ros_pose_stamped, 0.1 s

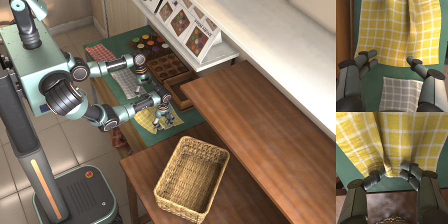R 548 -131 17, 3 0 -100, 100 -1 3, 31, tips 0 -23 145, 12 26 147, -12 25 147. L 564 68 47, 6 -35 -94, -100 0 -6, 64, tips 0 41 145, 12 -40 146, -12 -40 147. Base. Camera -61 -1137 1484, 35 55 -76, 86 -51 3
right_pose: {position: {x: 0.5475, y: -0.1312, z: 0.0172}, orientation: {x: 0.710, y: 0.705, z: 0.011, w: 0.010}}
right_gripper: {position: 0.0314}
right_thumb: {thumb_x: 0.0000, thumb_y: -0.0230, thumb_z: 0.1445}
right_index: {index_x: 0.0115, index_y: 0.0263, index_z: 0.1470}
right_middle: {middle_x: -0.0115, middle_y: 0.0247, middle_z: 0.1469}
left_pose: {position: {x: 0.5641, y: 0.0680, z: 0.0471}, orientation: {x: 0.691, y: -0.700, z: 0.146, w: 0.103}}
left_gripper: {position: 0.0643}
left_thumb: {thumb_x: 0.0000, thumb_y: 0.0414, thumb_z: 0.1450}
left_index: {index_x: 0.0115, index_y: -0.0400, index_z: 0.1464}
left_middle: {middle_x: -0.0115, middle_y: -0.0400, middle_z: 0.1467}
base: {forward: 0.0000, left: 0.0000, turn_left: 0.000}

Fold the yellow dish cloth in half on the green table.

right_pose: {position: {x: 0.5458, y: -0.1310, z: 0.0132}, orientation: {x: 0.709, y: 0.705, z: 0.009, w: 0.008}}
right_gripper: {position: 0.0499}
right_thumb: {thumb_x: 0.0000, thumb_y: -0.0385, thumb_z: 0.1475}
right_index: {index_x: 0.0115, index_y: 0.0289, index_z: 0.1475}
right_middle: {middle_x: -0.0115, middle_y: 0.0322, middle_z: 0.1479}
left_pose: {position: {x: 0.5641, y: 0.0679, z: 0.0471}, orientation: {x: 0.691, y: -0.700, z: 0.146, w: 0.103}}
left_gripper: {position: 0.0649}
left_thumb: {thumb_x: 0.0000, thumb_y: 0.0417, thumb_z: 0.1450}
left_index: {index_x: 0.0115, index_y: -0.0404, index_z: 0.1464}
left_middle: {middle_x: -0.0115, middle_y: -0.0404, middle_z: 0.1467}
